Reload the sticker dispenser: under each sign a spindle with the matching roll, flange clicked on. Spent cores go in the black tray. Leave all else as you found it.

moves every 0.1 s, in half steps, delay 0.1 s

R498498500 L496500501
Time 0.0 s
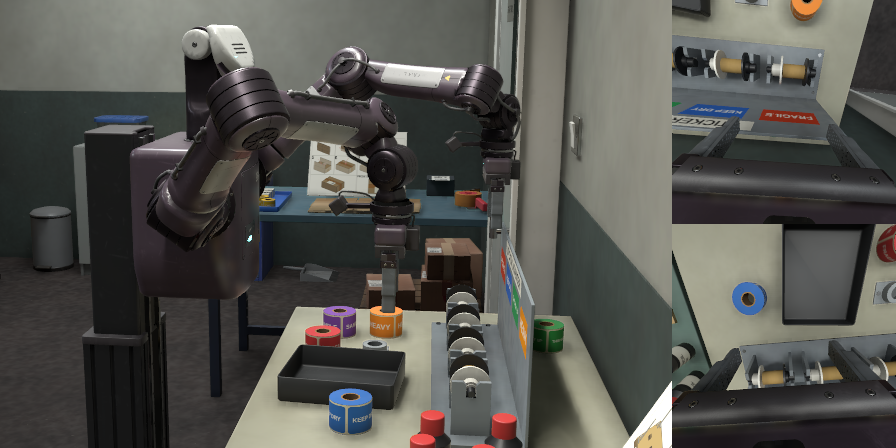C512 R523605605500600500511500599110e469523553 L580590690500600500511500599110e508519721

R498496500 L497496503
R498488502e505490503 L497488503e505494493
R497478503e505478503 L498478502e505484495
R496470501e505470503 L496470501e505474495
R498462500e505464503 L496464501e503468493
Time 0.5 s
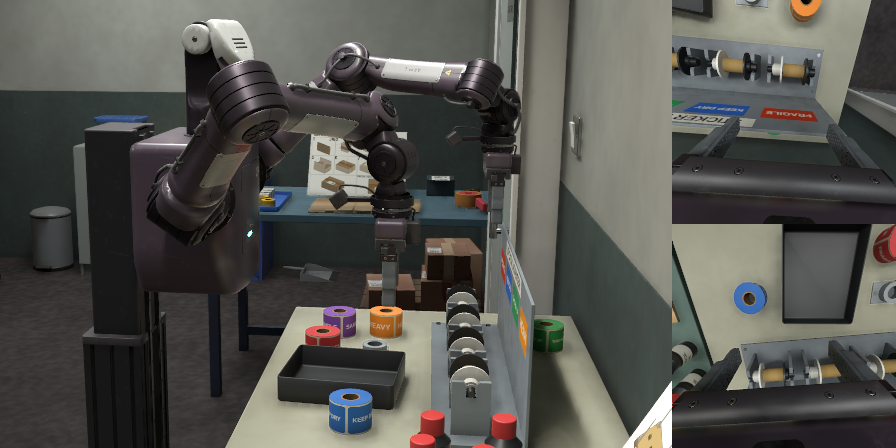C512 R523602605500600500511500599110e469521553 L580587690500600501511499599110e508517721

R498454502e505458503 L497454503e502462489
R498448502e503456503 L498448502e501460487
R498452500e503456503 L498452500e504462489
R496454501e505458503 L496454501e504462491
R497456503e505458503 L496458501e505462493
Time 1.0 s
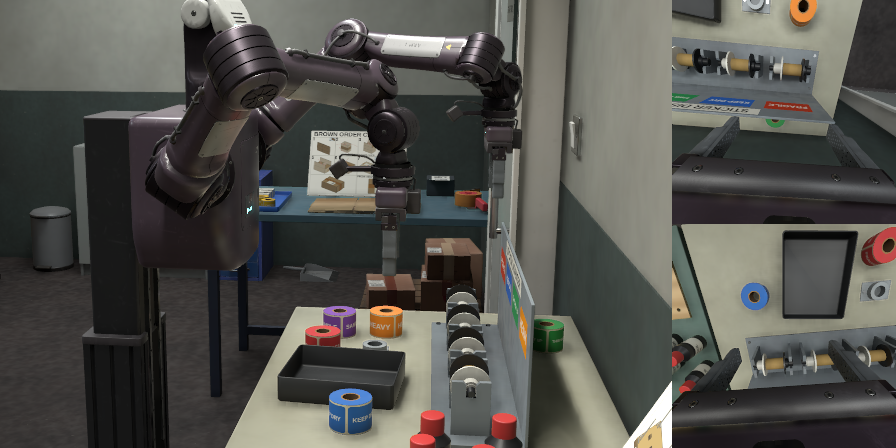C512 R523589605500600500511500599110e469510554 L580574690500600501511499599110e508505720

R498458502e505458503 L496458501e505462493
R498458502e505458503 L497458503e505464493
R498460500e505460503 L497460503e505464495
R496458501e505460503 L496460501e505464493
R497460503e505460503 L496460501e505464493
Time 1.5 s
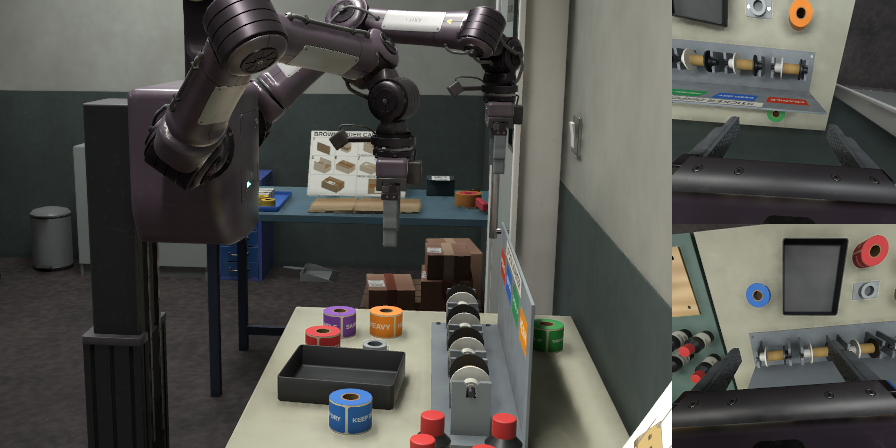C512 R523578605500600500511500599110e469498554 L580562690500600501511499599110e508494720

R498458502e505460503 L496458501e505464493
R498456500e505460503 L497458503e505464493
R496458501e505460503 L497460503e505464493
R497460503e505460503 L497462503e505464493
R498460502e505460503 L496460501e505464493
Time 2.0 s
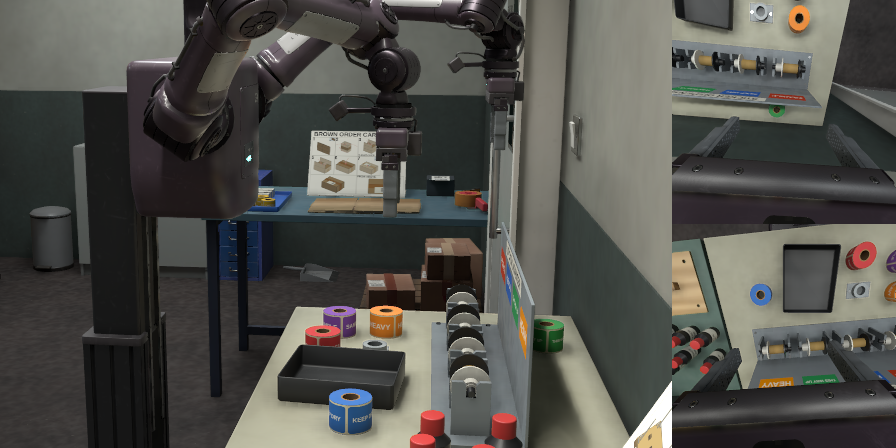C512 R523566605500600500511500599110e469487553 L580551690500600501511499599110e508482720

R498458502e505458503 L496458501e504464491
R498460500e505460503 L497460503e505464493
R496460501e507460503 L497460503e505466493
R496456501e505460503 L497458503e505464493
R497456503e505458503 L496458501e505464493
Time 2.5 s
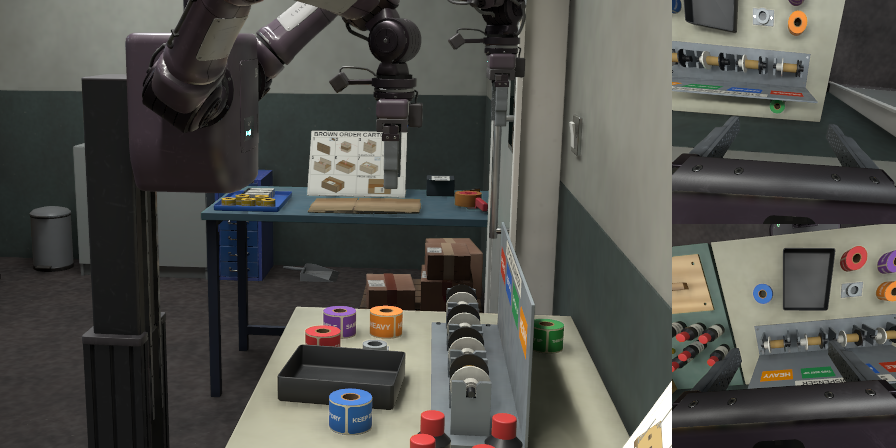C512 R523555605500600500511500599110e469475553 L580540690500600501511499599110e508471720

R498462502e507460503 L496462501e505464495
R498468502e509462502 L497468503e508466498
R498476500e509470502 L497478503e508476498
R496488501e507484503 L497488503e505490495
R497496503
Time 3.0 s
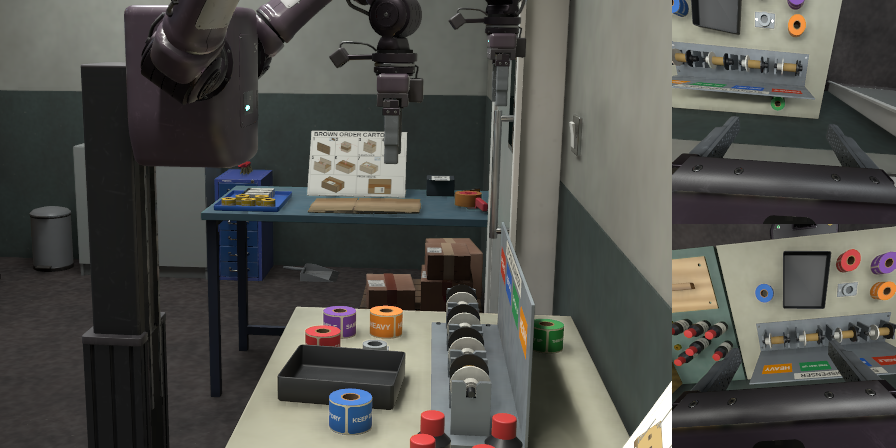C512 R523546605500600500511500599110e469465553 L580531690500600501511499599110e508461721

hold
hold
hold
B499499503
B496496515
B492492532
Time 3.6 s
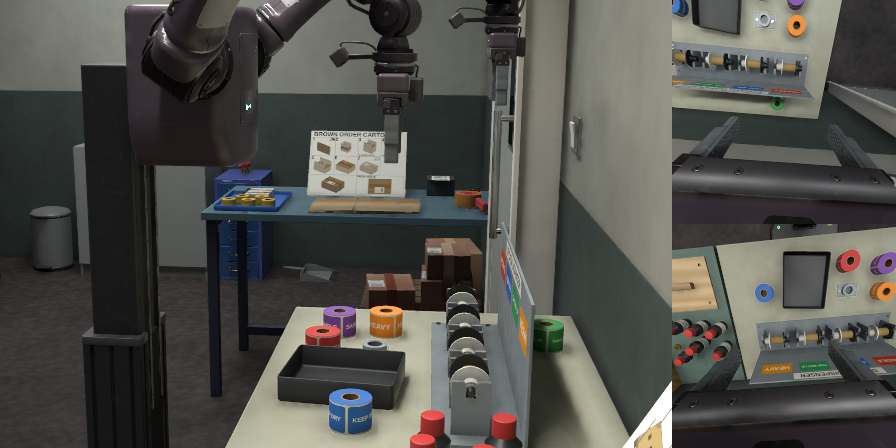C512 R523546605500600500510500599110e469465553 L579531691500600501510499600110e508460721

B488488547
B485485558
B484483564
B484483564
B485484560
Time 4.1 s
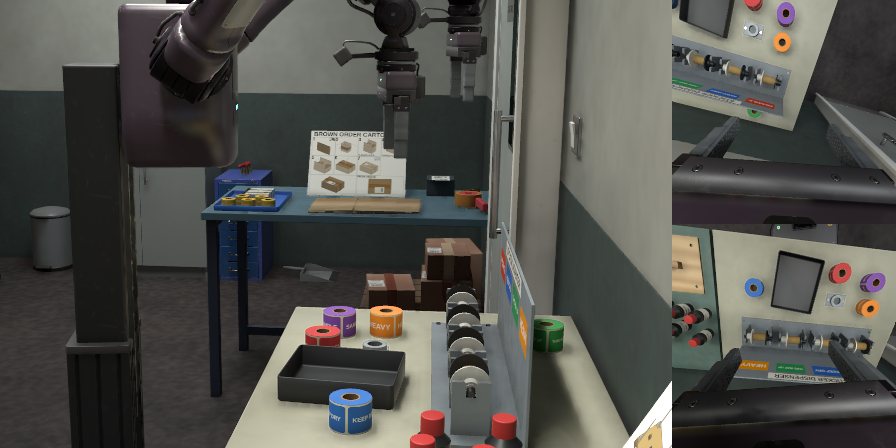C512 R524546619500600500490500599110e482465556 L562531714500600500489500599110e489460729

B487487550
B491491536
B496495520
hold
hold
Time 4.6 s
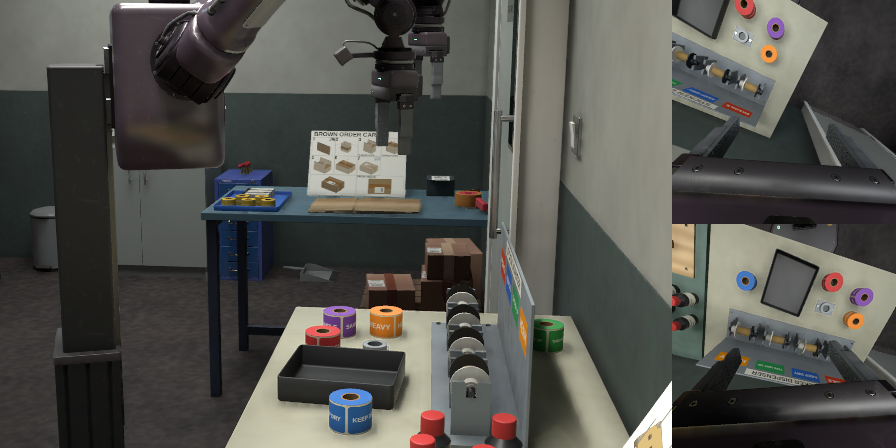C512 R524546628500600500476500597110e493464561 L548531728500600500475500597110e471460732

hold
hold
hold
hold
hold
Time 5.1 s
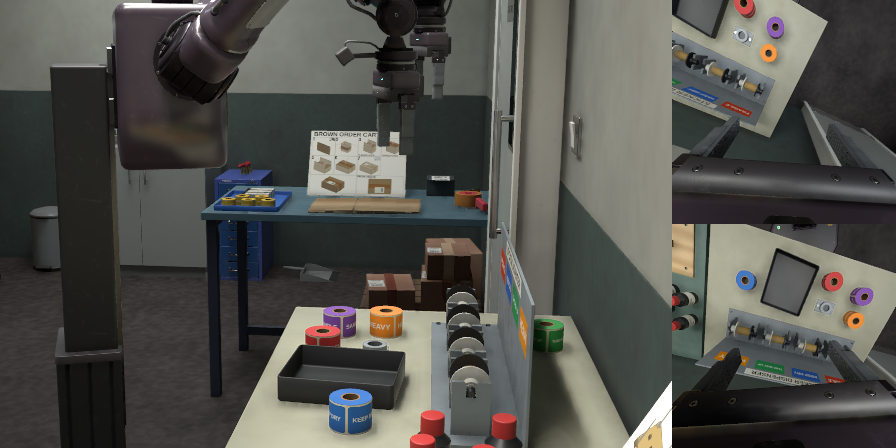C512 R525546628500600500476500597110e492465561 L549531728500600501476499597110e471460732

hold
hold
L496502501
L494514499500506502500
L489538498499516504500
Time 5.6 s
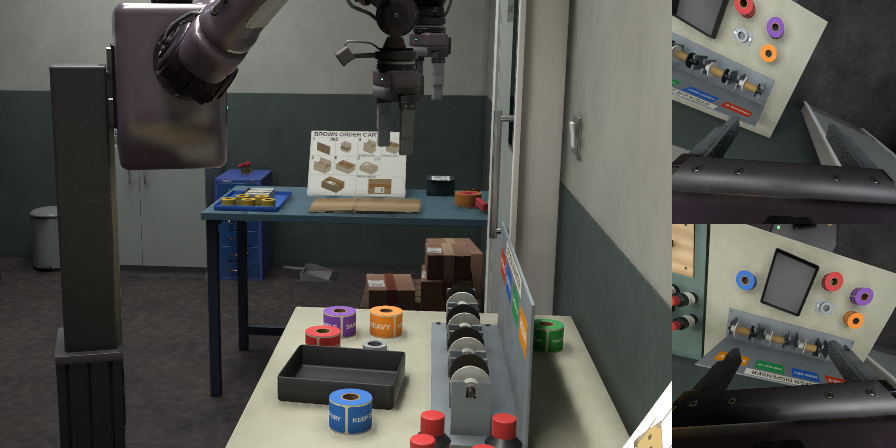C512 R525546628500600500476500597110e492464561 L549532728500600501476499597110e471460732

L487566495497526507500
L482590492495536507500e526544527
L477612487493546508500e527560539
L467628481491552508500e527568541
L459634470489558506500e523576542
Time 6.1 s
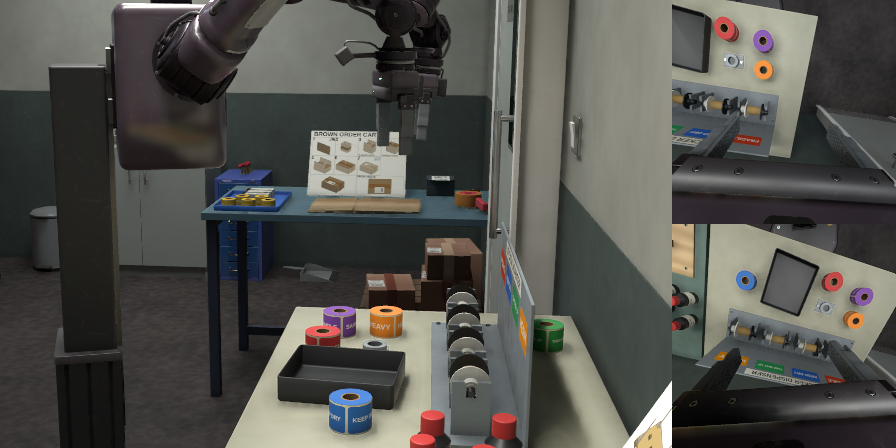C512 R525546628500600500476500597110e492465561 L544556725492600498509503600110e475469739

L450636458484564501500e516584548
L442634449481564498500e509590549
L438624442478562493500e502592547
L437612438477560489500e492596549
L437594438478556484500e483594547
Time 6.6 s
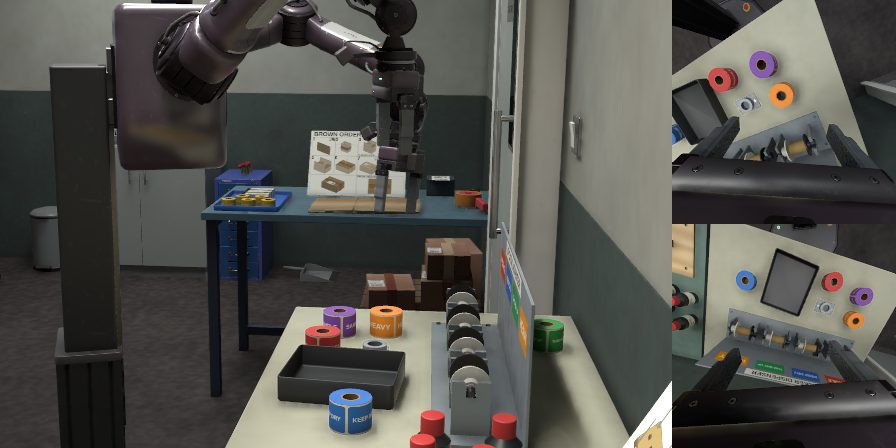C512 R525546628500600500476500597110e492465561 L530593711489599487564517575110e477492753

L440578439477550480500e474586542
L445562442479544478500e471580537
L452546449483538477500e464570532
L459532460487530476500e463558528
L467520468489524480500e466550522
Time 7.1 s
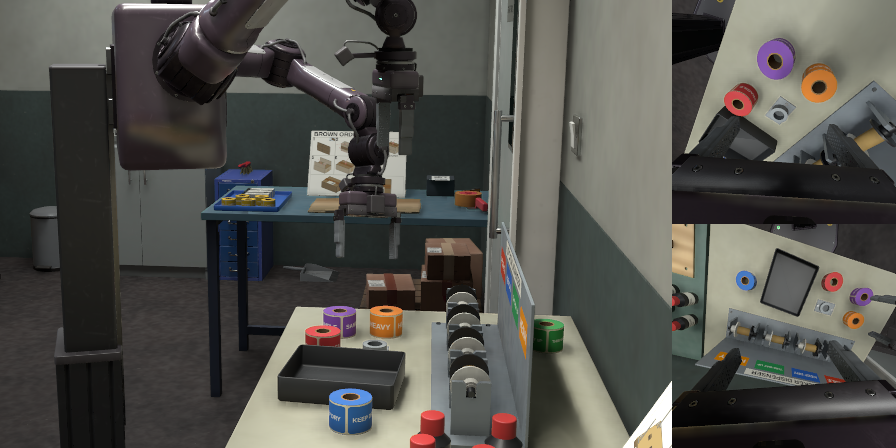C512 R525546628500600500476500597110e492465561 L516611695500596472592511537110e470515765

L472514475492518483500e474538514
L480508484495512487500e476526513
L485504489498508490500e485518507
Le493510504
L496500499500502498500
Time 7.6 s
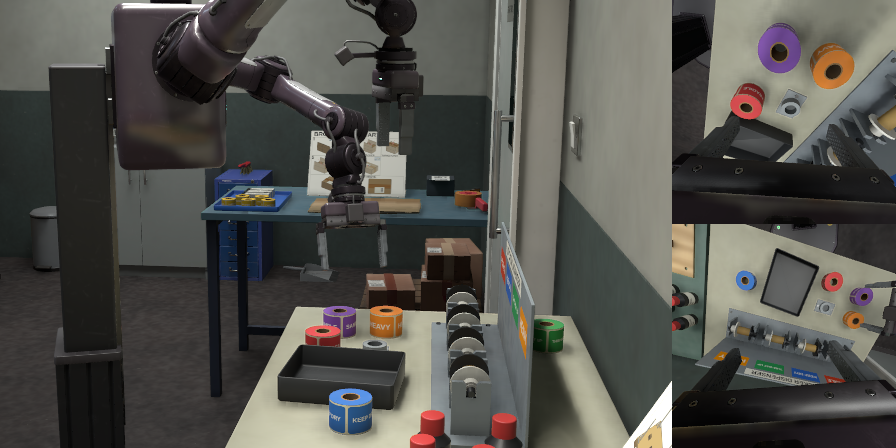C512 R525546628500600500476500597110e493465561 L510614690508594467597500524110e462524769

hold
hold
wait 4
L496496499
hold
L498498500
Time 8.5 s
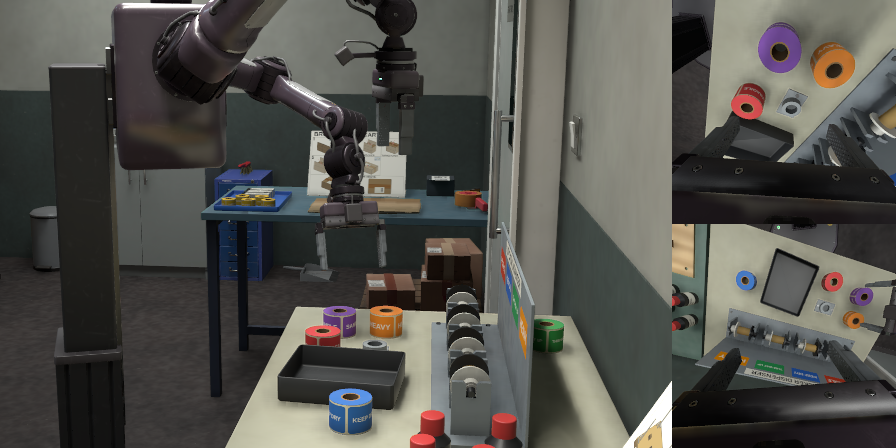C512 R525546628500600500476500597110e493464561 L510614690508594467597500524110e461524769

hold
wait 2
R497502505502496500500
R496508509504492501500
R497512515507488503500
R498516521509486504500
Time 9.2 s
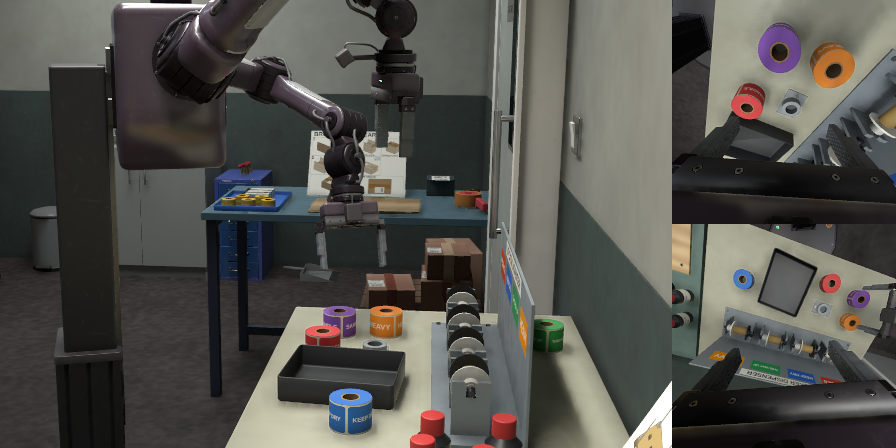C512 R524548630499600502472498596110e493465561 L510614690508594467597500524110e461524769

R497520525511482504500e520524500
R496524529515478503500e523532495
R495528536519474504500e523534495
R494530540521472504500e524536497
R493532544523470503500e523542495
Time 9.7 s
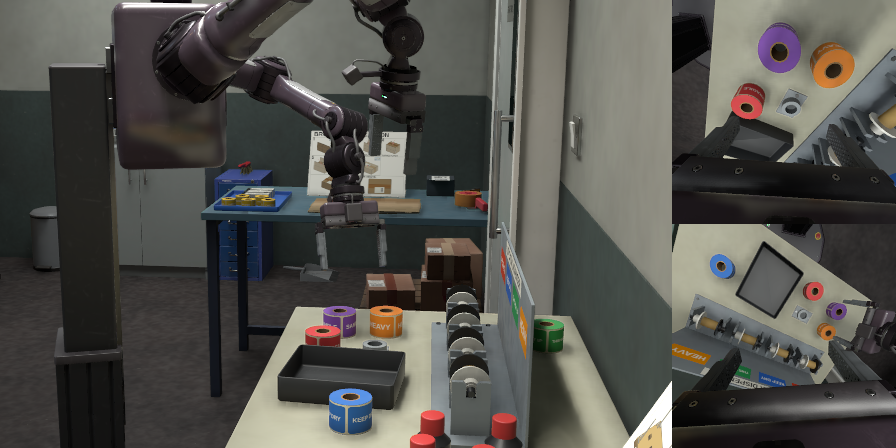C512 R524555638493599515453484587110e498472560 L510614690508594467597500524110e461524769

R494532548527470502500e523546495
R496534548529470500500e521548491
R496534550532470497500e518554490
R496534550534470495500e516556488
R500532547535472492500e514560487
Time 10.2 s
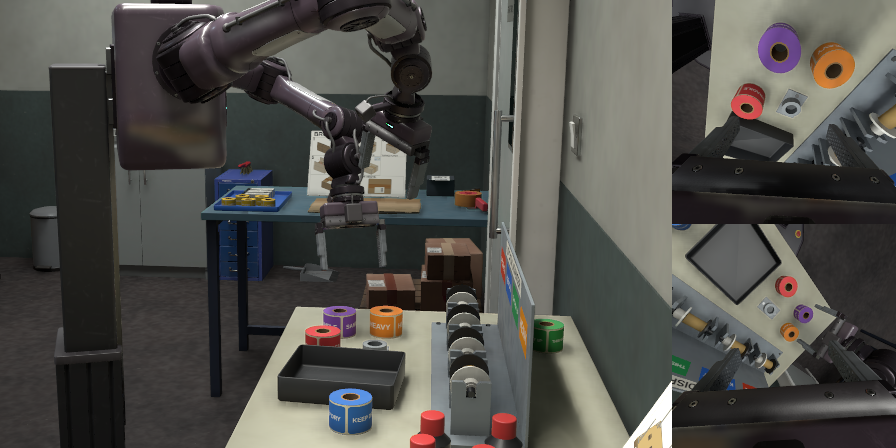C512 R523564652485591538431463562110e503484557 L510614690508594467597500524110e461524770

R502530545537476490500e508566482
R505530542538480488500e502564483
R512532536537482484500e498562482
R517532529537486480500e492566481
R519532522536490476500e485564479
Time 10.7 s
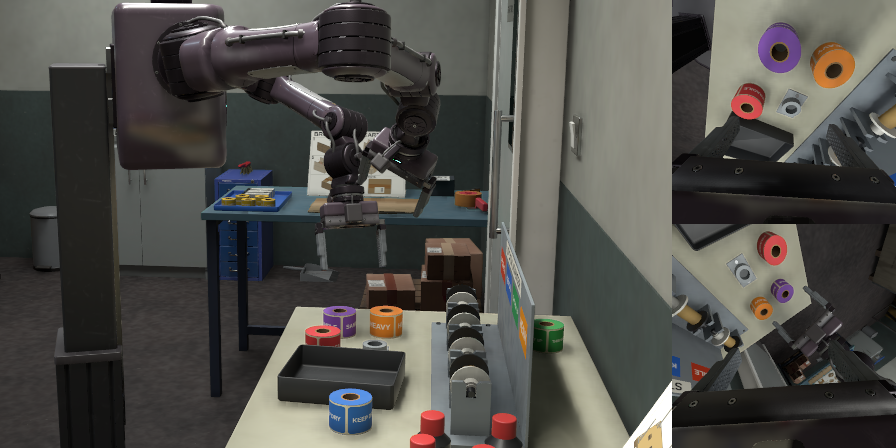C512 R526573663484576563416456531110e505501553 L510614690508594467597500524110e461524769

R525534513531494473500e486558481
R529538502528498469500e479556480
R533542491524502468500e473552477
R536546478518506468500e468548476
R536548468513508464500e467544479
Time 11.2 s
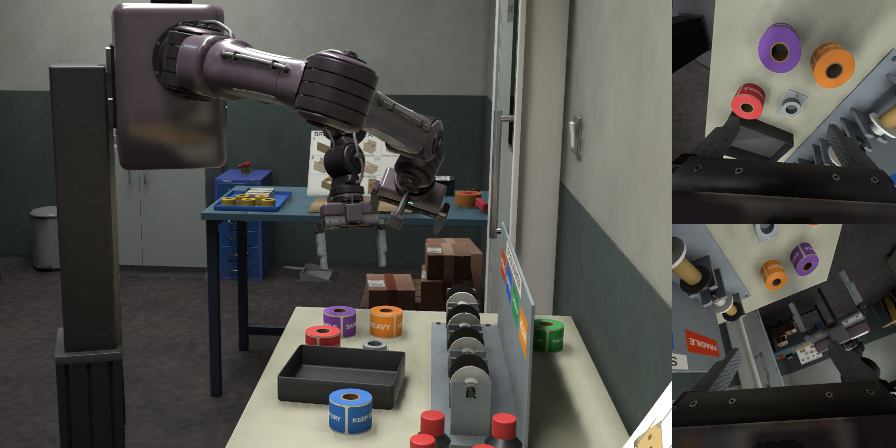C512 R535584664500559581405474518110e499517546 L510614690508594467597500524110e461524769

R533552456508510463500e465536479
R533554446502512463500e462530477
R531556436496514462500e463524479
R526556429490514463500e463520481
R522554422486512464500e463514481
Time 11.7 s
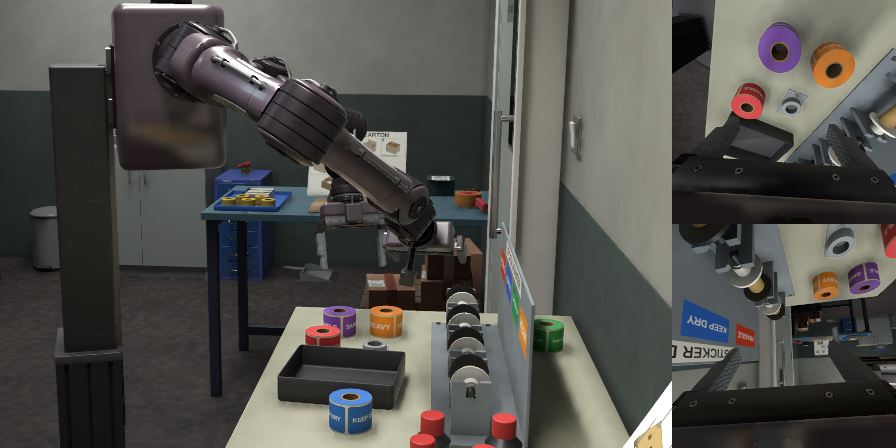C512 R544600650528551581404508528110e488526539 L510614690508594467597500524110e461524770

R516554415483512467500e466510483
R512552412479510470500e466506483
R505548411475510471500e470502486
R501544410472508473500e473498487
R497538413472506475500e477494489
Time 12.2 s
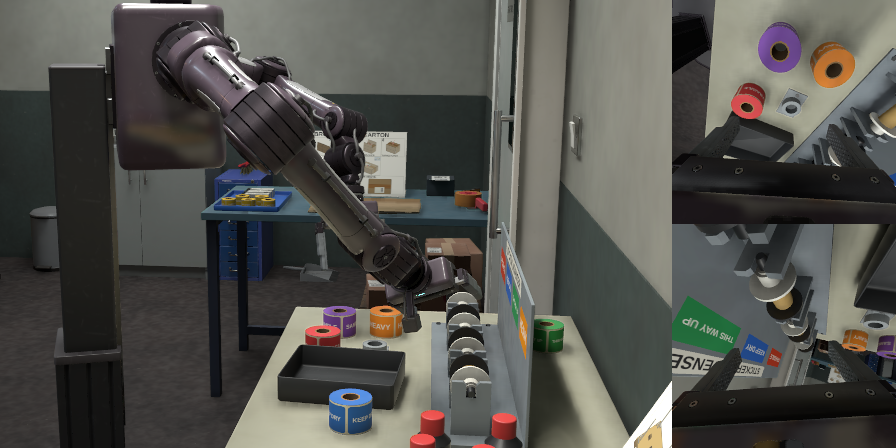C512 R549614625551554567415542532110e478528534 L510614690508594467597500524110e461524769

R496532417473506477500e477498491
R493530422473504479500
R490524426474504483500
R490518433474504485500
R489514439477502487500
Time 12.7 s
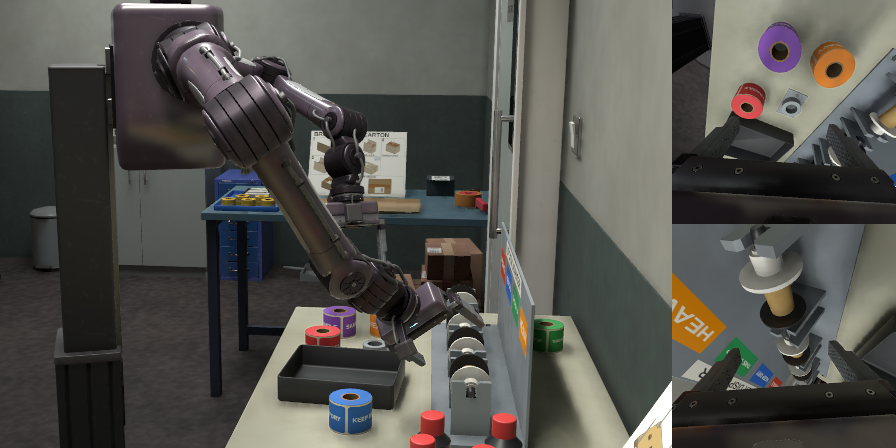C512 R548623603564558550426564521110e471525530 L510614690508594467597500524110e461524769

R489512447479500490500
R491508457482500492500
R490506465486500493500e487502497
R493504475489500494500e491502498
R492504481491500496500
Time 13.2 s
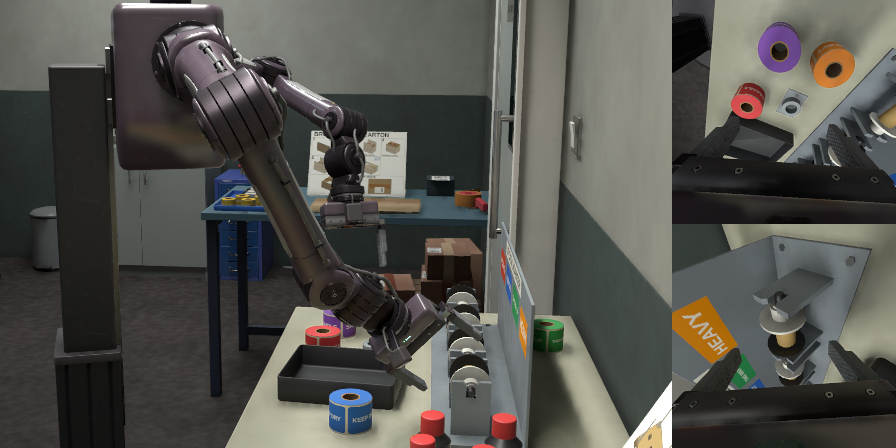C512 R546626590570560540432573509110e469523529 L510614690508594467597500524110e461524769

R498498492
hold
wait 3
R497496503
hold
R497496503
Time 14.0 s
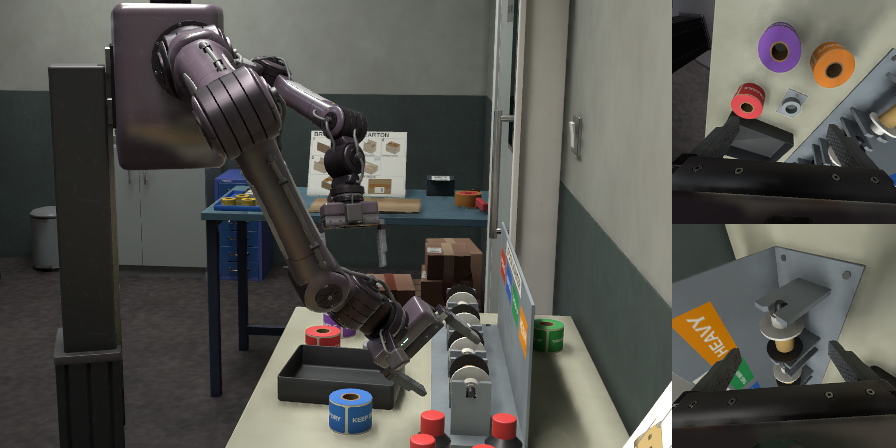C512 R545626588571560538433574507110e468522529 L510614690508594467597500524110e461524769

hold
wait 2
R503502503
R508508507500500500460
R517516513500500500460
R526522517500500500460
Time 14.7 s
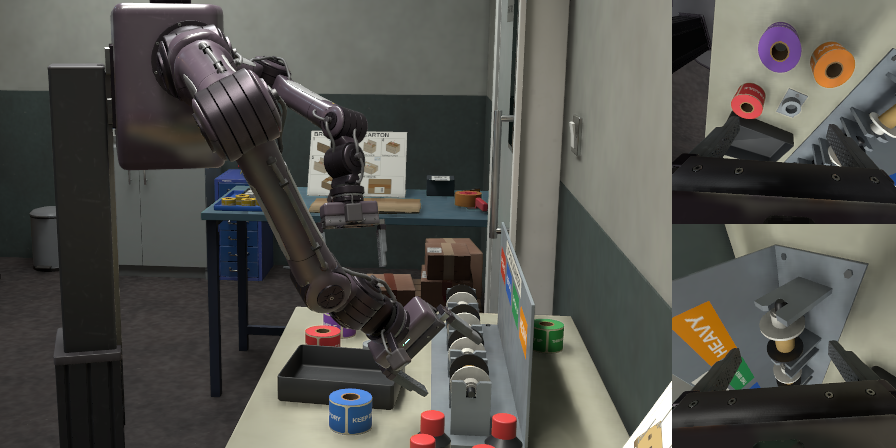C512 R546627589571560538433574507110e469524529 L510614690508594467597500524110e461524769

R533526519500500500460
R533528521500502500460
R527524519
R519516512498500500462
R512510508
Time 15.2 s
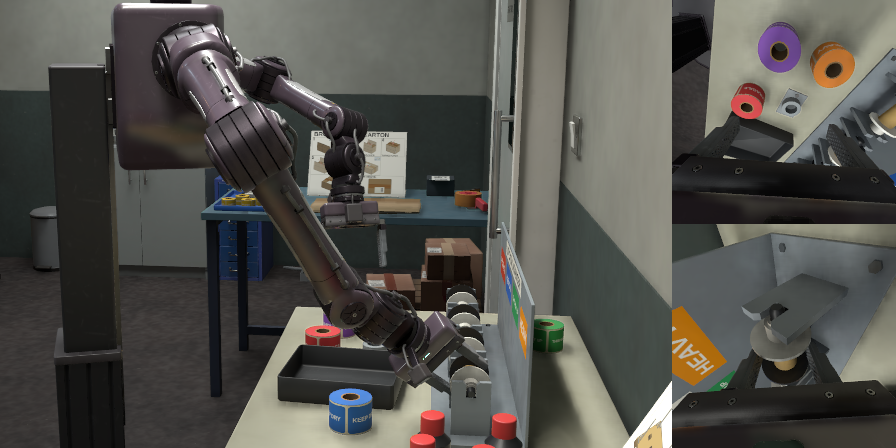C512 R555634594571560538433574508052e472534533 L510614690508594467597500524110e461524769

R505504505
R498502502500500500500
hold
R498502502500500500493
R498502502500500500504
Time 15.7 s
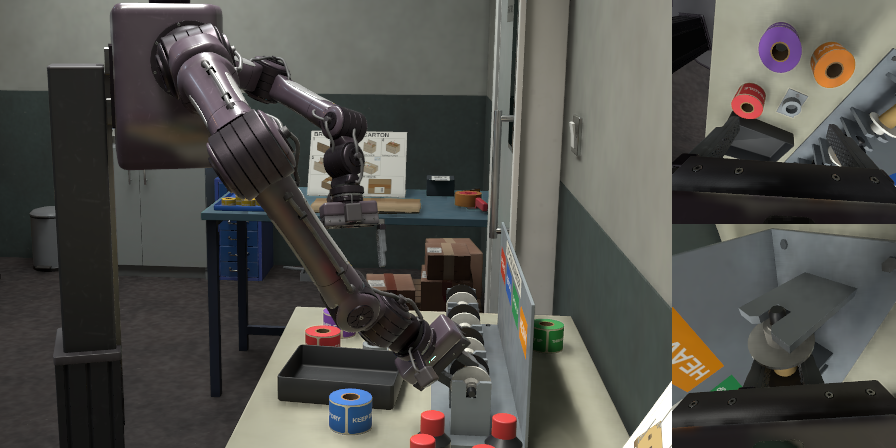C512 R557636595571560538434574507030e472536534 L510614690508594467597500524110e461524769

L498500500500500500460
R498496502 L498500502500500500460
R498488502 L498500502500500500460
R500472502 L499500504
R498458500 L498498502500500500460
R496446501500498498500 L497498503500500500468
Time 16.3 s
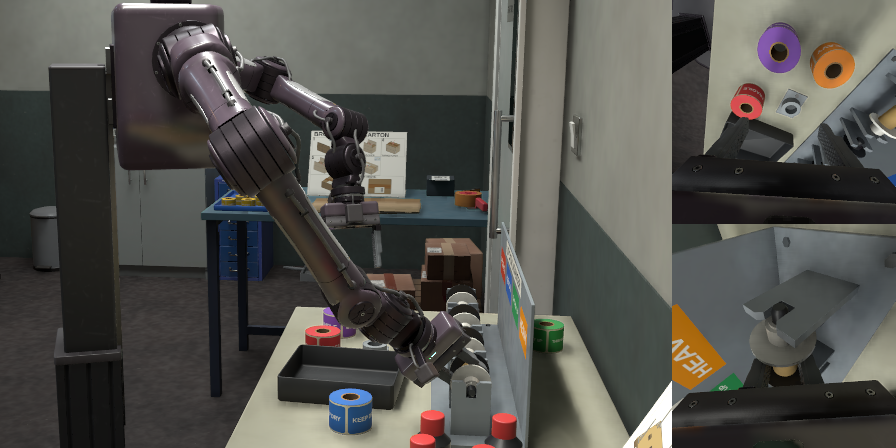C512 R557634595570560538433574507030e472534533 L510614690508594467597500524080e461524769

R493446506497496495500
R488454511492492491500
R483462516487486488500
R478470521482482483500
R473476524479478480500
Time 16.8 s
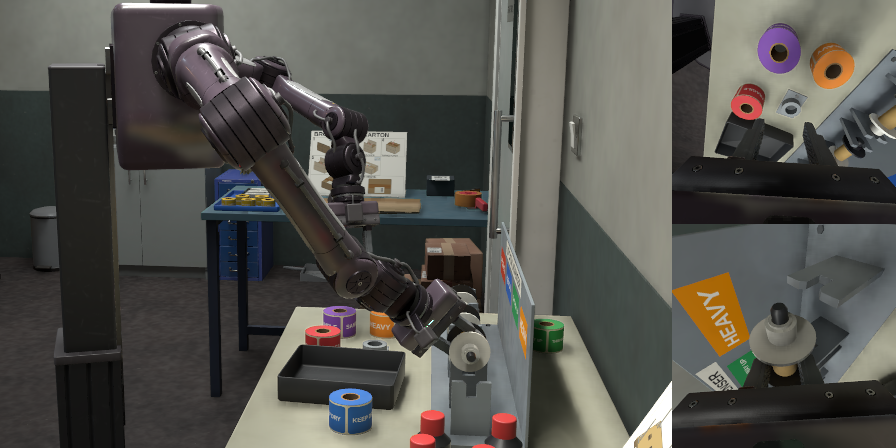C512 R555621597571558539437578499030e470525530 L510614690508594467597500524048e461524769

R471480527479478480500
R471480529479478478500
R473486535479476478500
R474492540479476480500
R478500548479476480500
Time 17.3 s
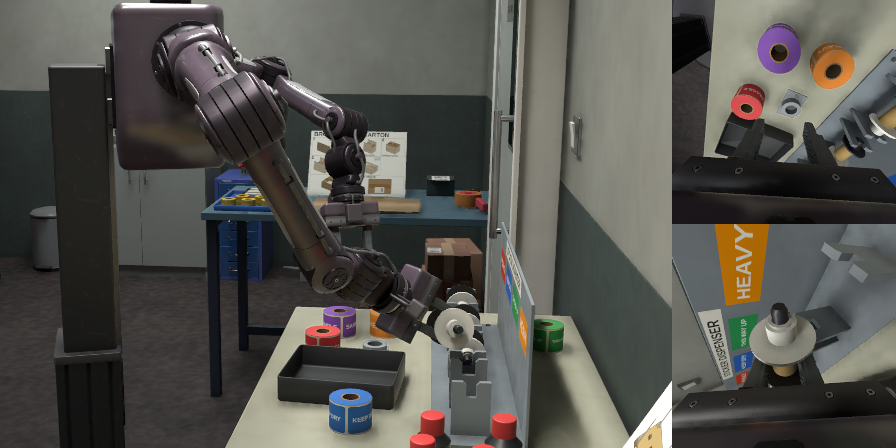C512 R548616604574552544457585471030e469524530 L510614690508594467597500524048e461524769

R480504551479476478500
R479508554479476478500
R479508556479478478500
R480508558479478478500
R479510556477476480500
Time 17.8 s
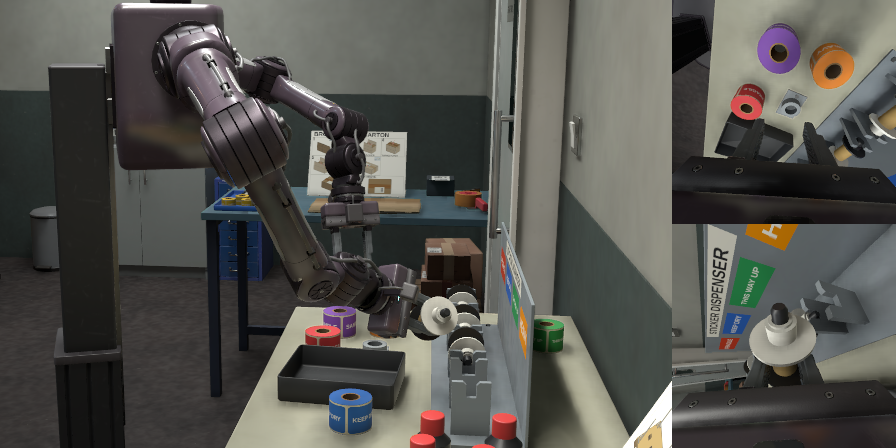C512 R543617618573546550484583447030e470533532 L510614691508594467597500524048e461524769

R479508556477476480500
R479508556479476478500
R479508556479476478500
R479508556479476480500
R479510556479478480500
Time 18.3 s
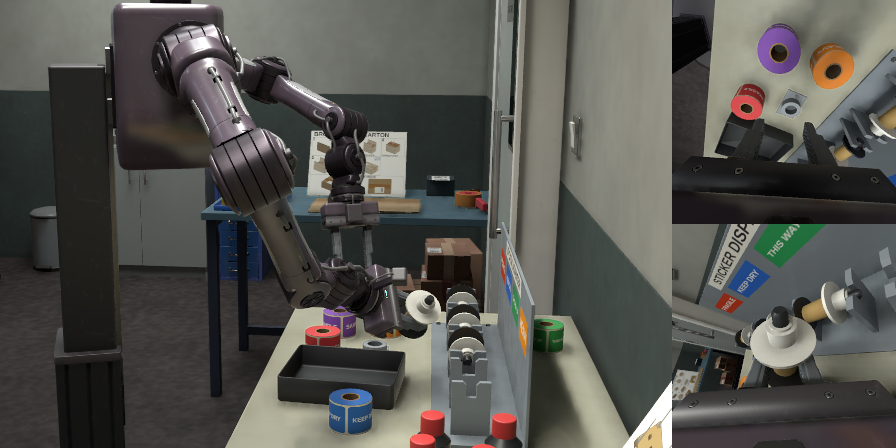C512 R537620633570543557514570430030e472543537 L510614691508594467597500524048e461524769

R479510556479478478500
R479508554479476478500
R479510554477476480500e520522524
R479510554477476480500e522522528
R479510556479476478500
